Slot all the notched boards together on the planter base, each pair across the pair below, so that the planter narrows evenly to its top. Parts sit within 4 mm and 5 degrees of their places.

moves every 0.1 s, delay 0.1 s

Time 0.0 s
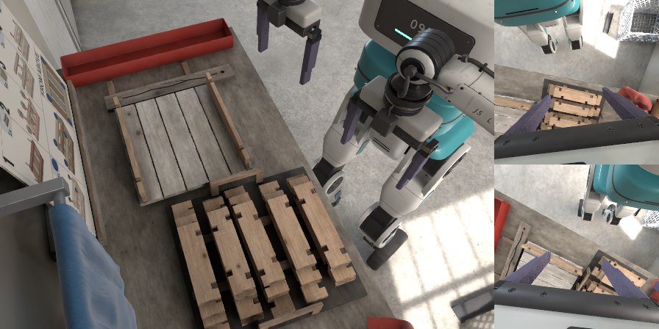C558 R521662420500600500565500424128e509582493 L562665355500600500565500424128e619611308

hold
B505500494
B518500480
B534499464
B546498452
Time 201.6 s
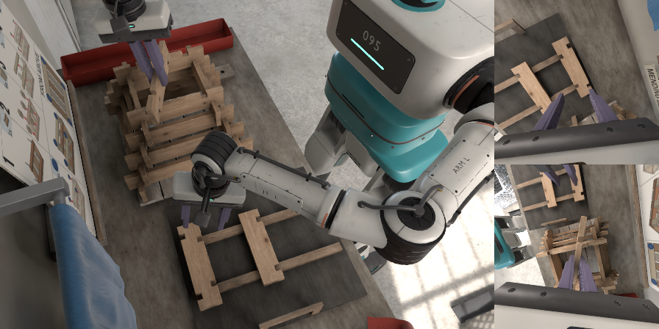C558 R450655401510600500401510491011e480600466 L475701334489599499401489490062e551632309

R475501513498480507500 L488526488501482492500
R483504509499486505500 L493521493501489495500
R491507505499492503500 L497517497501495498500
R496505502 L499510499
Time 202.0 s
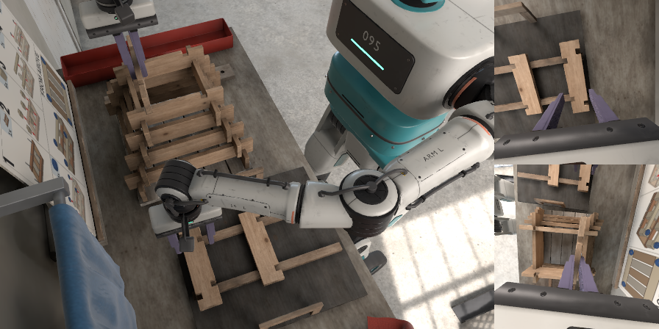C558 R441656406501600500406501467011e479601468 L471711330501600500405501468062e545636318

hold
R500500500500500500500 L500500500499500501500
L500500500
hold
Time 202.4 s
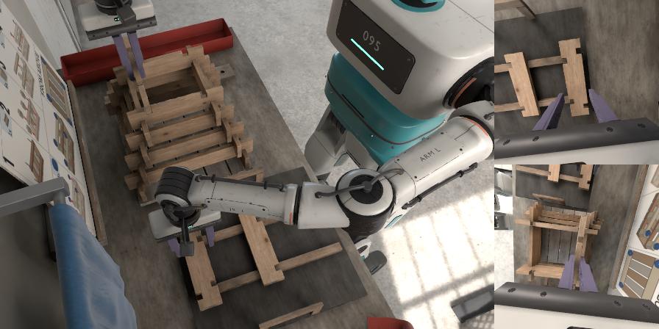C558 R440657406500600499407500464011e479602469 L471714329500600500406500466062e545638318

hold
hold
R500503500 L499502500
R500506500500499500500 L499505500
R500509500 L499508500
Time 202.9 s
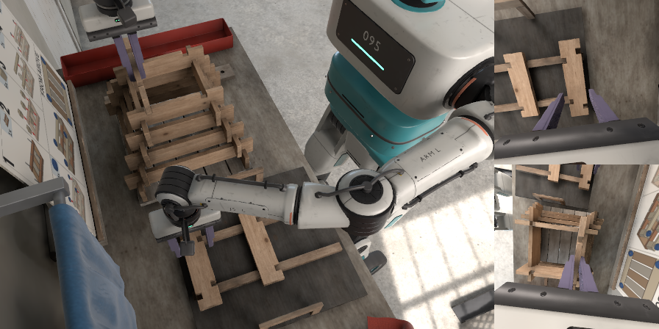C558 R440658406500600499407500464011e479602469 L471714329500600500406500466062e544638319

R500510500 L499509500
R500511500 L500508500
R500511500 L500507500
R500511500 L500506500
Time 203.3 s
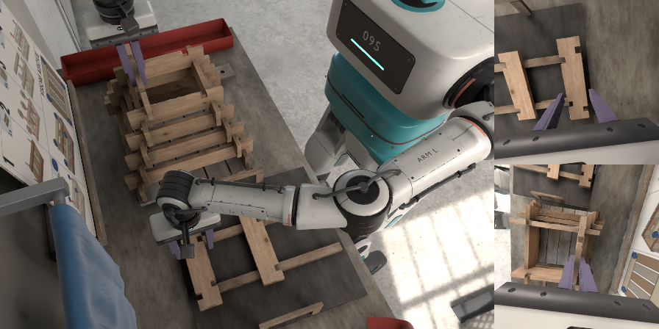C558 R440663406500600500407500463011e478604470 L470718329500600500406500466062e544640320

R500510500 L500505501
hold
R500502500
R500502500500500500500
hold
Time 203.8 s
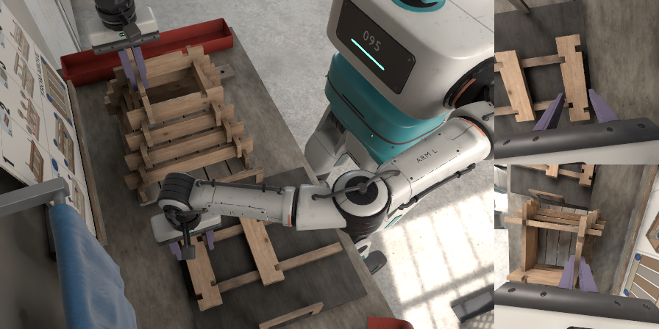C558 R440666406500600500407500463011e478605471 L470719330500600500406500466062e544641320

R500502500500500500523 L500500499500500500460
L500500499500500500460
L499500500500500500460
L499500500500500500460
L500500501501501500490
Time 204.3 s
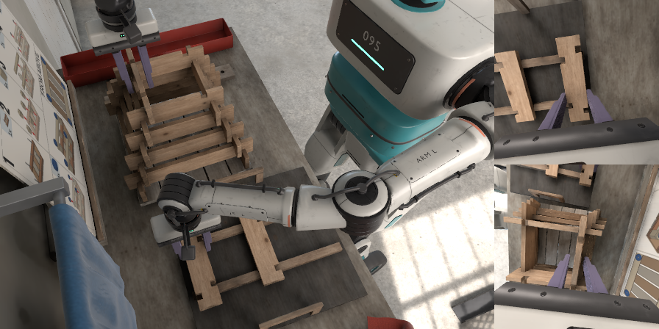C558 R440666406500600500407500463034e478605471 L470719330500600500406500466049e544641320

L500500500500500500490
R500498500 L500499500500500500490
R500489500 L500490500
R501477499 L500478500e501487496
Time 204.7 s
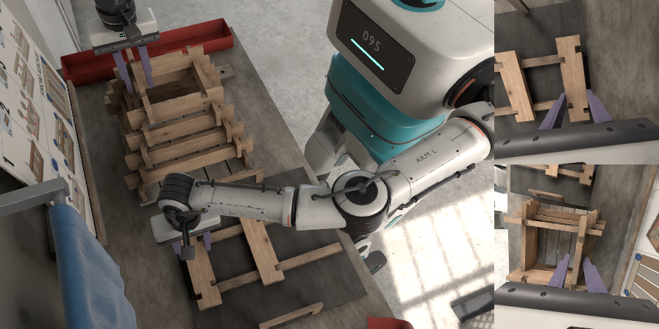C558 R440664406500600500407500463034e478605471 L470718330500600500406500467049e544640320

R505468498501504498500 L501465501500498499500e501479497
R511466496502509496500 L503458504501495498500e498476499
R519476492502515493500 L507460511503487494500
R527489489502522490500 L511465517505479490500
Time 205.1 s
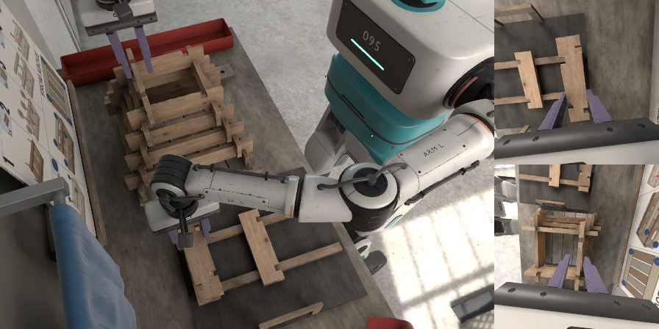C558 R443652405504600501404504472034e480600467 L471703331502600501408502461049e544633318

R530495488502525488500 L512469521507476489500
R531496487501525487500 L512470522508475489500
R531496485499525487500e500498501 L512470522509475490500
R531496485498525488500 L511471522509475491500
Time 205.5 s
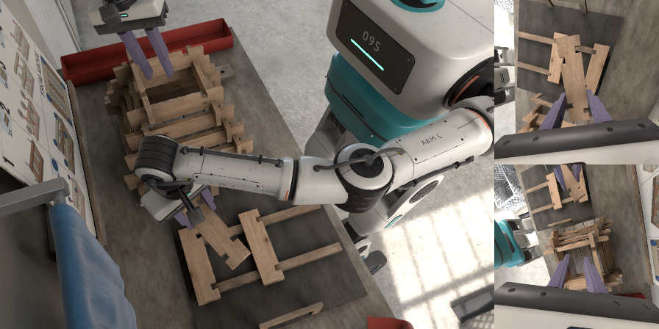C558 R456650399522597498403522509034e480600463 L476690340515598516430522432049e541628324

R530495485497525488500 L510471522510475492500
R530494484495525488500 L510470523511475493500
R529494483494526488500 L510469522512475494500
R528494483493526489500 L509469522513475495500e518498473
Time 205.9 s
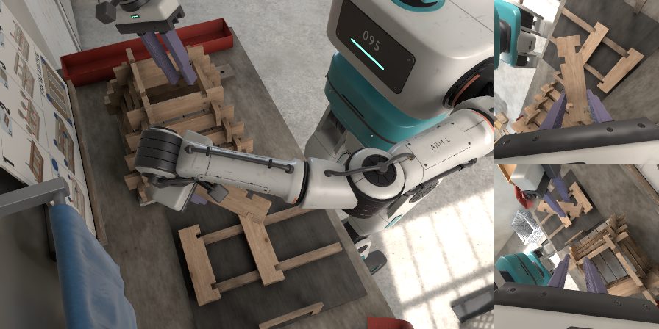C558 R469648392535592482418540542034e480600469 L481677350516592536463539416049e543626320

R528494483492525490500 L508470522513475496500
R527494483492525490500 L507470522513475498500
R526494482491525491500 L506469522513475499500
R525494482490525492500 L505469521514476500500
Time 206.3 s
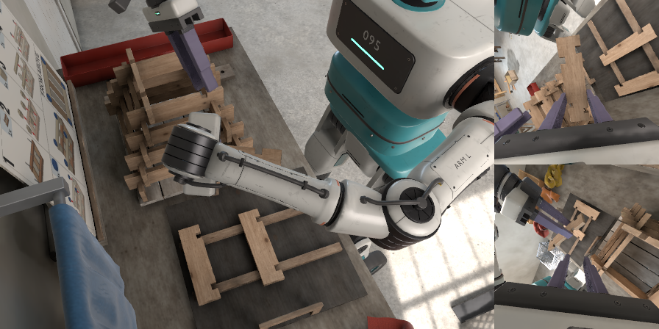C558 R481645385537583458446556563034e481602481 L484663359502583556497556417049e553626307

R522494485490523494500e511501530 L504472519513478501500
R518495488491519496500e511499525 L504477515510481501500e524500480
R513496491493514497500e508499516 L502483511507487501500
R508498494496509498500 L501489507505492501500
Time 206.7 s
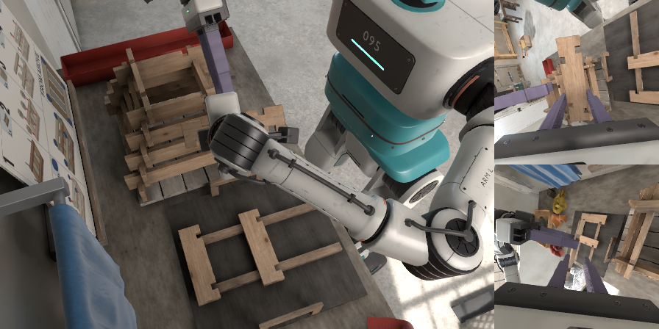C558 R491643378526573437472568567034e485602494 L486652366481573566520568430049e564627297

R503499497498504499500 L500495503503496501500
hold
hold
hold
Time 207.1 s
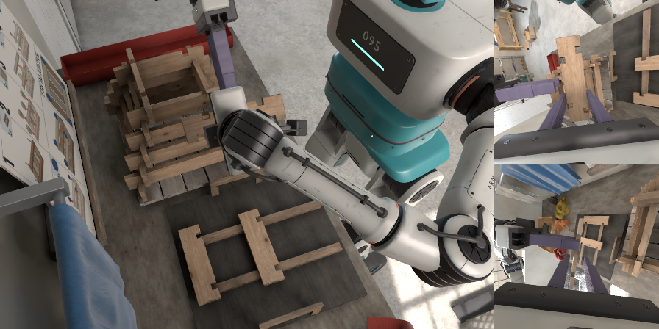C558 R492642377523571433477570567034e487602496 L486650368477570567523571433049e567627295

R503509491
R505518483
R506520481
R505516484500501500466
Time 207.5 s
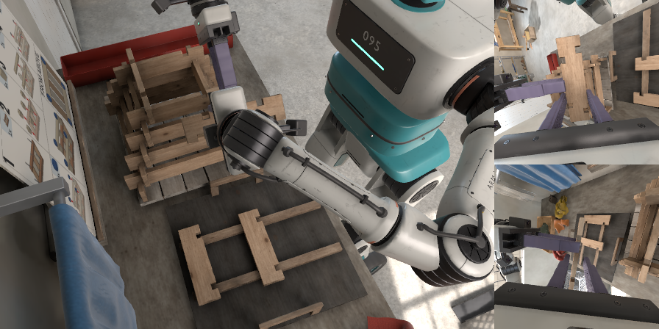C558 R494648372523571434477570567034e484602491 L486650368477571567523571433049e567627295

R503508491
hold
hold
hold
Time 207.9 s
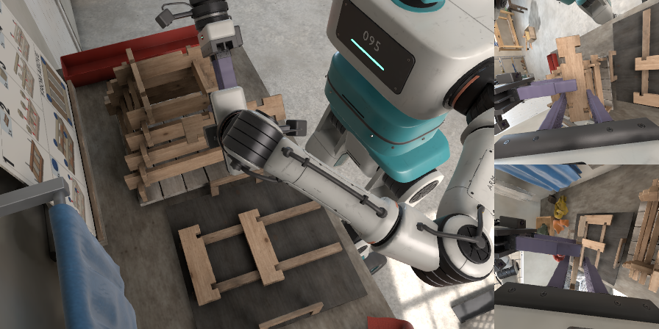C558 R494650369523571433477570567028e484601489 L486650368477571567523571433049e567627295

hold
hold
R500501501
L500500500500500500523
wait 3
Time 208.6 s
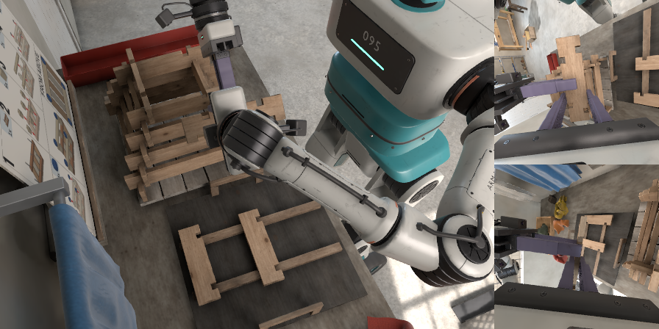C558 R494650369523571433477571567011e484601489 L486650368477570567523571433049e567627295

hold
hold
L501499499
L502494495
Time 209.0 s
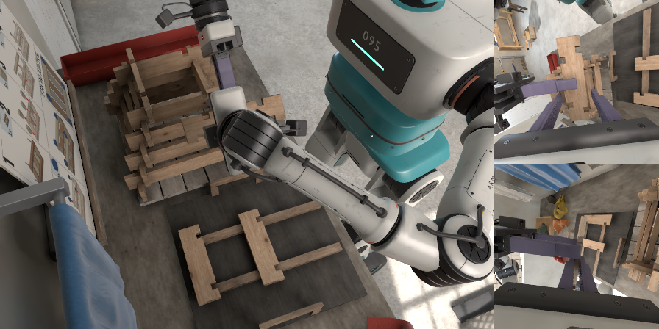C558 R494651369523571434477570567011e484601489 L486650368477570567523571433072e567627295

R500500500500499500500 L504490489500500500490
R499500504502495501500 L507491484498503499500
R497499510505491502500 L510497483496508498500
R493499516508486504500 L511513486493515498500
